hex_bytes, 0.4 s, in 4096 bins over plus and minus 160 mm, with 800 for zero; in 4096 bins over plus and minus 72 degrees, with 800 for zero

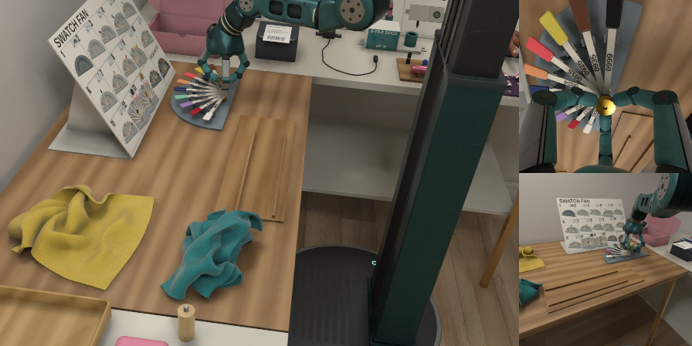R -44 711 1318, 0 100 0, 91 0 -41, 24, tips 0 -21 135, 18 10 136, -18 10 136. Base. Camera 766, 4 60 80, 100 -7 0

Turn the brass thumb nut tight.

80580680D7F88065FACB58007D98018208188077E3816806800800800
